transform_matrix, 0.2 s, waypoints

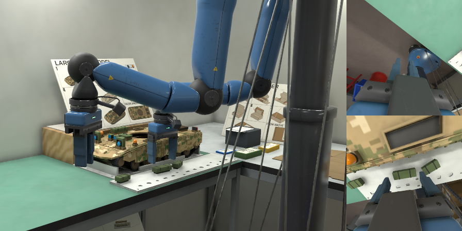R 366 26 52, 0 0 -100, -24 -97 0, 81. L 275 482 155, 0 0 -100, 28 -96 0, 22. Base. Camera -486 1229 444, 55 -82 -16, -83 -56 3
right matrix: 0.971 -0.239 0.002 0.366 -0.239 -0.971 0.002 0.026 0.001 -0.002 -1.000 0.052; gripper: 0.081
left matrix: 0.960 0.279 0.005 0.275 0.279 -0.960 0.002 0.482 0.005 0.000 -1.000 0.155; gripper: 0.022
base: 0.000 0.000 0.000

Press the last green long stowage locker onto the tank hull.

right matrix: 0.971 -0.238 0.001 0.367 -0.238 -0.971 0.002 0.026 0.001 -0.002 -1.000 0.052; gripper: 0.077
left matrix: 0.960 0.279 0.005 0.276 0.279 -0.960 0.002 0.482 0.005 0.000 -1.000 0.155
